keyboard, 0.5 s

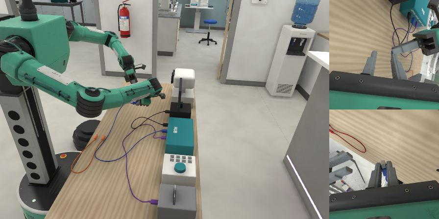R -129 664 1167, -45 75 49, 15 61 -78, 12. L -145 635 1257, 35 64 -68, -6 -71 -70, 31. Base. Camera 1573, 2 52 86, 100 -4 0

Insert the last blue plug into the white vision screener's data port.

R> d17 r2 w40 i7 e14 x12 L> d1 f3 s2
